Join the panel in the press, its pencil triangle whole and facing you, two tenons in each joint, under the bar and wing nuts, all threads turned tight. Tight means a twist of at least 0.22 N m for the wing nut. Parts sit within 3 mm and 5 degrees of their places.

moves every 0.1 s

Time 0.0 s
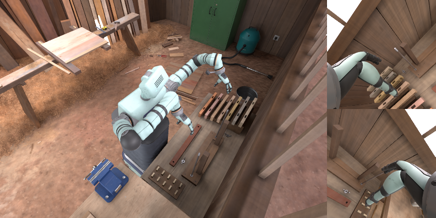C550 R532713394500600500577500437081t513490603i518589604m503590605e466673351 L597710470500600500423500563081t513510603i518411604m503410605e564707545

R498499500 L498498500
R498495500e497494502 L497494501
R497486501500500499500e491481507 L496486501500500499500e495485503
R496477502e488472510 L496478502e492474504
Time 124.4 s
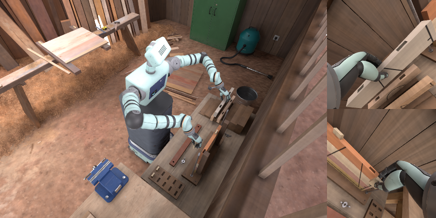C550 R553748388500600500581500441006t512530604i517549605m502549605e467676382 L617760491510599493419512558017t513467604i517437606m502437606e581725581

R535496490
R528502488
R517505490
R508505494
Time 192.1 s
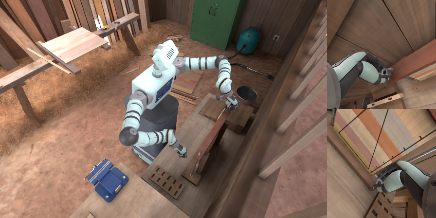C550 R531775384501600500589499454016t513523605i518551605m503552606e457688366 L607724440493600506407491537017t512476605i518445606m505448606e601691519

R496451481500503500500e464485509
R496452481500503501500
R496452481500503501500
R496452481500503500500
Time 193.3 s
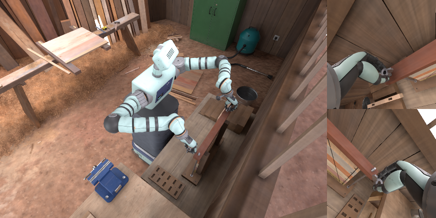C550 R539718366500600500582500443016t513523605i518551605m503552606e444672374 L607724440493600506407491537017t512476605i518445606m505448606e601691519

R529483500
R525492494
R517501493
R509506495
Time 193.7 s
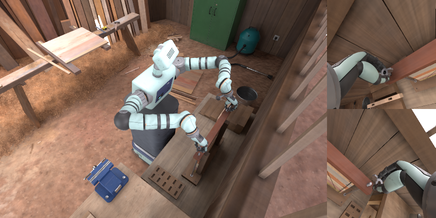C550 R550714364500600500581500442016t513523605i518551605m503552606e456668375 L607724440493600506407491537017t512476605i518445606m505448606e601691519

R503504497
R500500499
R500499501
hold
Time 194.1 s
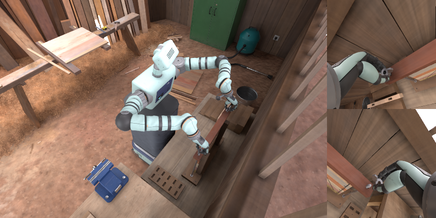C550 R551716363500600499581499442016t513523605i518551605m503552606e457669374 L607724440493600506407491537017t512476605i518445606m505448606e601691519

hold
hold
R500503502501500502500 L499500501
R502507502503500505500 L499502501
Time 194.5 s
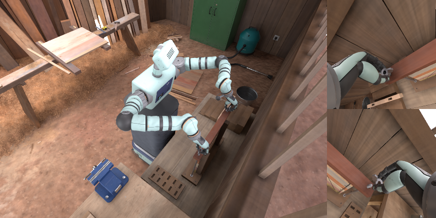C550 R552718363498600501581502442016t513523605i518551605m503552606e458669374 L607725440493600506407491537017t512476605i518445606m505448606e601691519

R502505502 L499503501
L499503501
L499501502
R498498501500500501500
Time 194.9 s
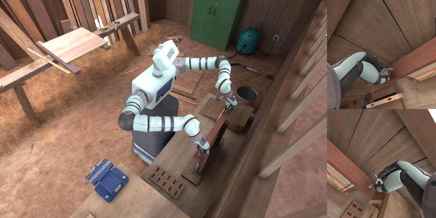C550 R552719363496600502581505442016t513523605i518551605m503552606e460669374 L607726440493600506407491537017t511476605i518445606m505448606e601692519

hold
hold
hold
R498505501500500499500
R498510500
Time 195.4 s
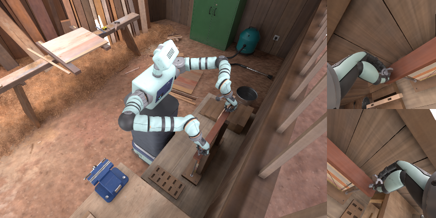C550 R552720363496600502581505442016t513523605i518551605m503552606e460669374 L607726440493600506407491537017t511476605i518445606m505448606e601692519

R498508500
R499504501
R499502502
R499502502
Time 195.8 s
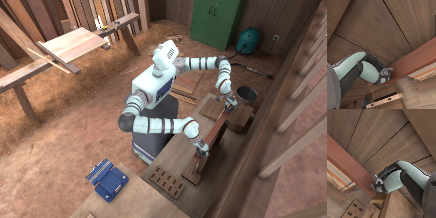C550 R552723363496600502581505442016t513523605i518551605m503552606e460670374 L607726440493600506407491537017t511476605i518445606m505448606e601692519

R499502501
R499501501
hold
hold
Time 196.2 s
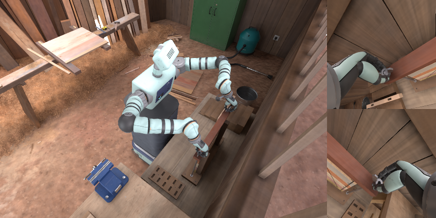C550 R552724363496600502581505442016t513523605i518551605m503552606e460671373 L607726440493600506407491537017t511476605i518445606m505448606e601692519

hold
R499500501
R499502501
R499503501
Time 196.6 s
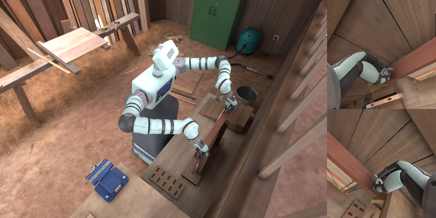C550 R552725363496600503581505442016t513523605i518551605m503552606e460671373 L607726440493600506407491537017t511476605i518445606m505448606e601692519

R499503501
hold
hold
R498499501500500499500t499503499i500501500m500499500 L500498500499500499500t500498499i500503499m500505498
